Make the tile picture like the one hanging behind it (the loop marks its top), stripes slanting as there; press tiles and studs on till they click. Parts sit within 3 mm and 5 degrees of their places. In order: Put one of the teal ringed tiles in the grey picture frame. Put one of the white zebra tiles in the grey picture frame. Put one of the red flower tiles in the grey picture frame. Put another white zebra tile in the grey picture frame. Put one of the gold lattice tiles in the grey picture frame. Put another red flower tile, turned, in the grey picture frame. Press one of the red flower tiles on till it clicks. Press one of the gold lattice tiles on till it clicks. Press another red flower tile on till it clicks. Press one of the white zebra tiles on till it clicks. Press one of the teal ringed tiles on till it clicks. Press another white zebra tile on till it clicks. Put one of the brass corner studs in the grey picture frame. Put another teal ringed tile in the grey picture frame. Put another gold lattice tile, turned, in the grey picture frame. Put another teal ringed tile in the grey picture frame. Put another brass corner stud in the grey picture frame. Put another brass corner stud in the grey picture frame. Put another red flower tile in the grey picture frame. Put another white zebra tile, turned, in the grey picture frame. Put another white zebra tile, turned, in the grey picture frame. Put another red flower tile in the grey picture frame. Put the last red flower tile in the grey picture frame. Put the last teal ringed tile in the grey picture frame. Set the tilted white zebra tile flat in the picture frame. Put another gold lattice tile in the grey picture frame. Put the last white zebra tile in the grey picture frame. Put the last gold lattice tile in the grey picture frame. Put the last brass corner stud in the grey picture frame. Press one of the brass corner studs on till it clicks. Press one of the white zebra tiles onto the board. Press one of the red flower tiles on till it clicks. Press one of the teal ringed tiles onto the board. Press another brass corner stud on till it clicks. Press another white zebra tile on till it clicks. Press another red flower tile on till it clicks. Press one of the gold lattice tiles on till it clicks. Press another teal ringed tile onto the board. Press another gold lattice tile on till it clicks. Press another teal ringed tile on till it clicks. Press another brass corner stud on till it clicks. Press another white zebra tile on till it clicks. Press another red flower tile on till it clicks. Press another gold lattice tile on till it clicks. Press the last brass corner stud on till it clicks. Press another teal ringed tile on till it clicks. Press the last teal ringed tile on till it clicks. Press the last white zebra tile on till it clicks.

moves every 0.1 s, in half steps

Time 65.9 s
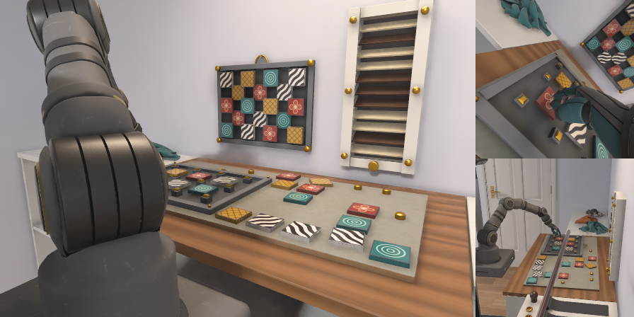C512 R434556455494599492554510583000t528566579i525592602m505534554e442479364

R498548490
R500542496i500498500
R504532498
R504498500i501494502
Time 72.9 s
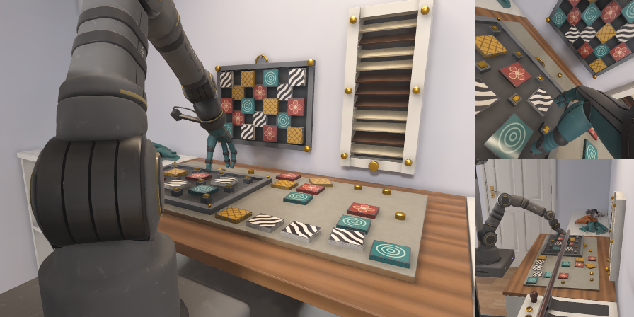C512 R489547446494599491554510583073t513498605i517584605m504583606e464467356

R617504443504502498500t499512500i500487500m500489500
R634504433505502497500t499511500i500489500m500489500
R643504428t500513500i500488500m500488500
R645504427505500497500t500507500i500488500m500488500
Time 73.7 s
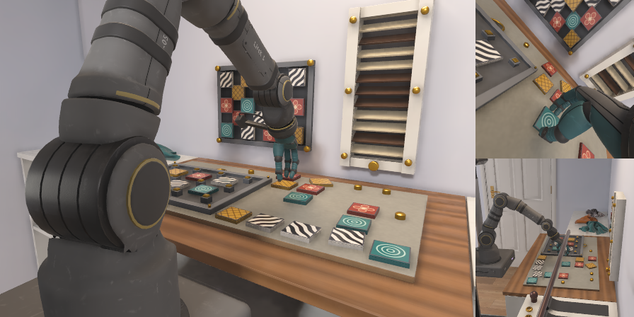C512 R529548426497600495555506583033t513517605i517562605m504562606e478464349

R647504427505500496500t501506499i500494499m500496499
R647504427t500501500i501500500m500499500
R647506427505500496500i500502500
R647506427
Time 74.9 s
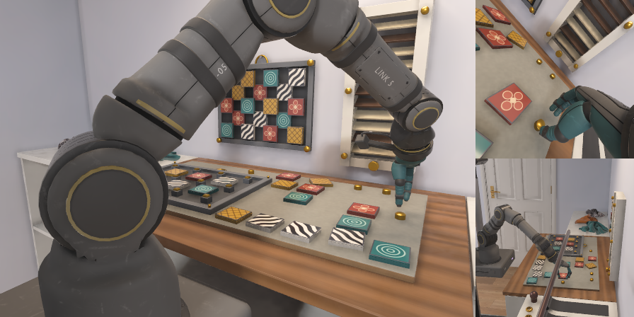C512 R582554401500600500555499584030t513518605i517561605m504561606e507475343

hold
hold
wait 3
R499500503
R497500504
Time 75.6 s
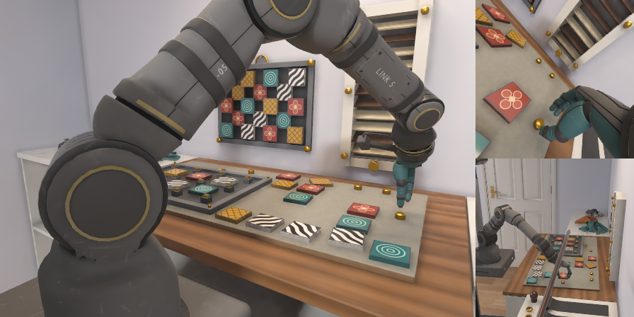C512 R583554401501600501555499583030t513518605i517561605m504561606e508475343

hold
hold
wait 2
R500516500
R501532502
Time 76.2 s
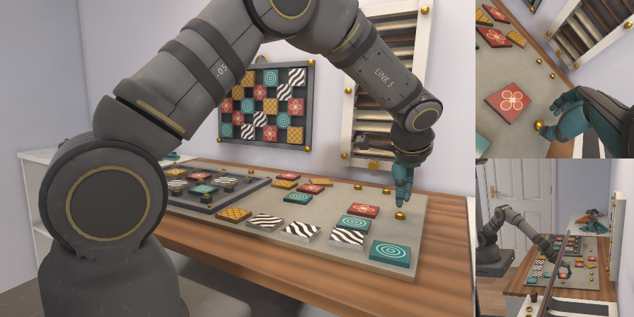C512 R582554401501600501555499584030t513518605i517561605m504561606e508475343

R500546500
R501546502t500503500i500497500m500497500
R502534499t500505500i500495500m500494500
R502520499t500505500
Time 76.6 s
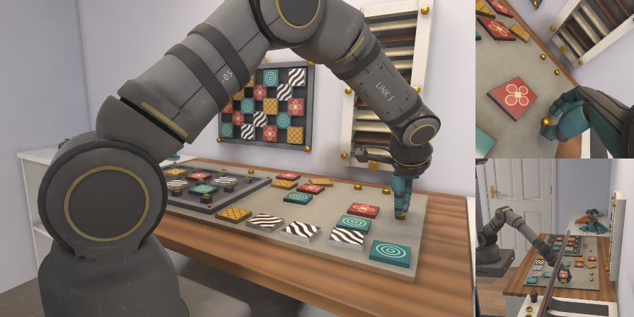C512 R583561401501600500555499584026t513520605i517559605m504558606e510478343

Rt500505500i500495500m500494500
R500504500t500505500i500495500m500494500
Ri500495500m500494500
Rt500506500i500495500m500494500
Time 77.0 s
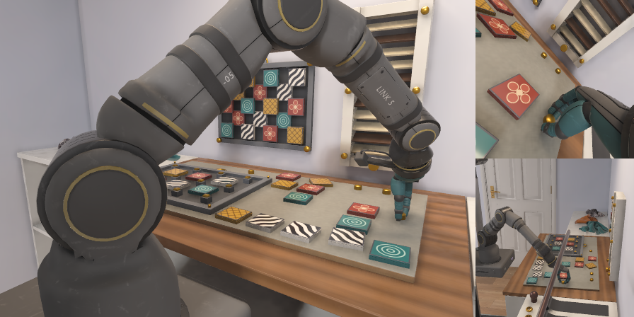C512 R583562401501600501555499583016t513524605i517553605m504552606e510478343

Rt500501499i500495500m500500499
Rt500503499i500498500m500498499
Rt500509498i500497499m500496498
Rt501514496i500494497m500494498
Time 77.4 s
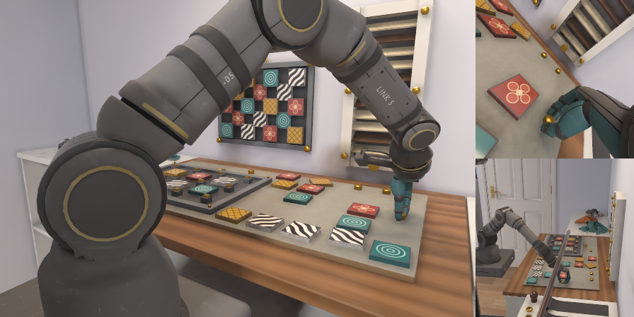C512 R583562401501600501555499583015t513523605i517551606m504551606e510478343

Rt501518495i500492497m500494498
Rt501517495
Rm500494498
hold
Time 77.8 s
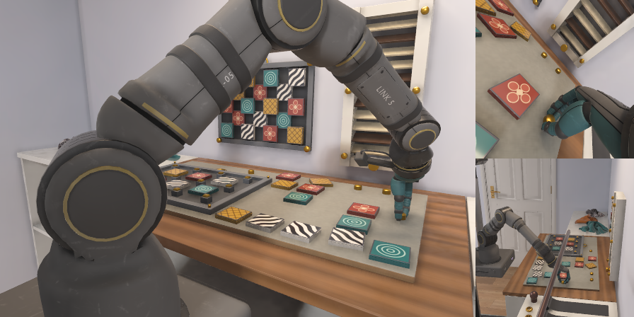C512 R583562401500600500555499583013t513525605i518550605m503550606e510478343

R501496502
R499476503
R491450504
R460430514t500511497i499495498m500495498
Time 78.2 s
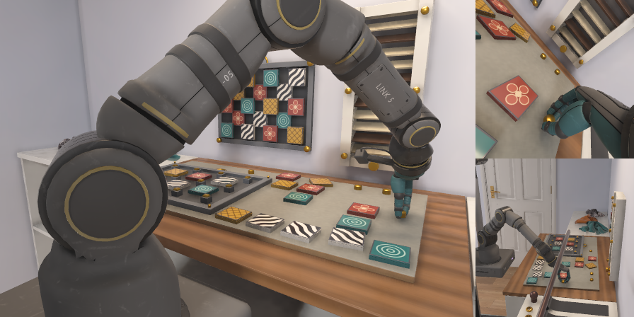C512 R582559401501600500555499584012t513526605i518550605m503551606e509477343

R425426524
R389444537
R365466546
R353486549t500512496i500493498m501494497
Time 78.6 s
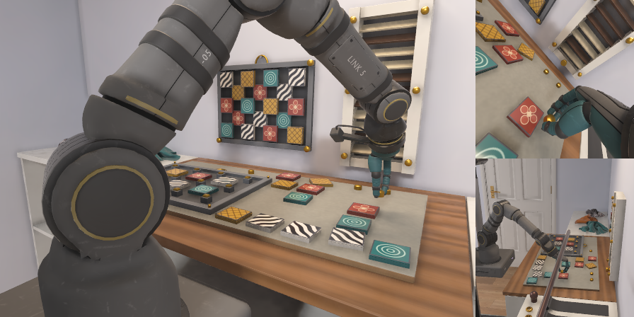C512 R569550405501600501555499583013t513526605i518551605m503551606e499469343

R348496552t500513496
R346498553t501515495i500492497m501493497
R346500553i499492497
R346500553
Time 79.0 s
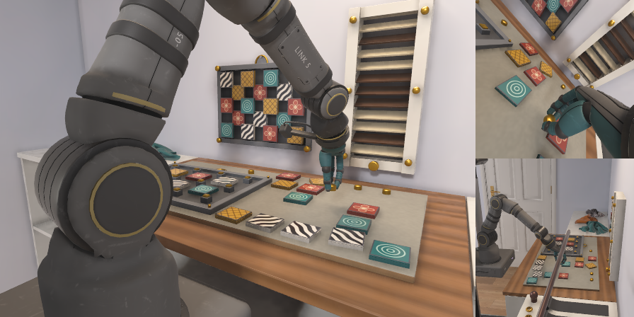C512 R547550413501600501555499583012t513526605i518550605m503551606e486463342

R345500551
R345500551
R346500553t500513496i500493498
R344500553t500512496i500494498m501494497
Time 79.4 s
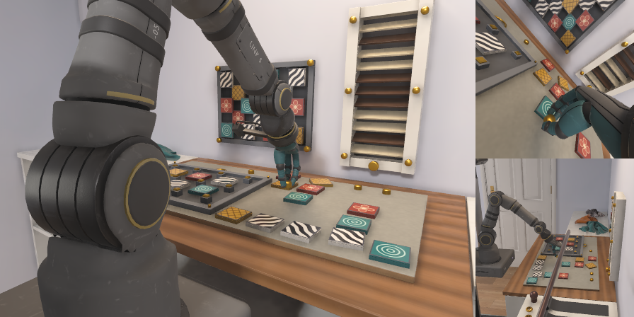C512 R524550420501600500555499584012t513526605i518550605m503551606e475461342

R344500553t500510497i500495498
R342500554
R342498554m500494498
R342500554t500513497i499494499
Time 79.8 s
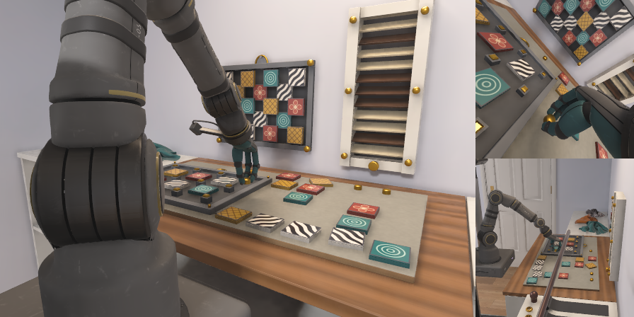C512 R501550428501600500555499584013t513525605i518550605m504551606e466460343

R344500553t500514496i499493498
R344500553t500515495i499492497m500493497
R346500553
R345500551i499492497
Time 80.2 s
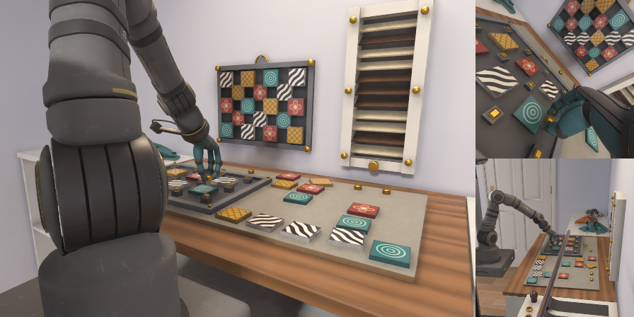C512 R478550436501600500555499583012t513526605i518550605m503551606e458462346

R345500551m501492497
R345500551
R345500551
R345502551
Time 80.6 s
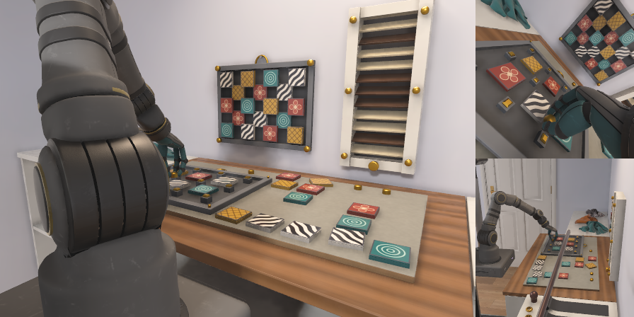C512 R455550444501600500555499583012t513526604i517550605m503551606e449467351

R345502551e430554539
R345502551
R345500551
R346500553
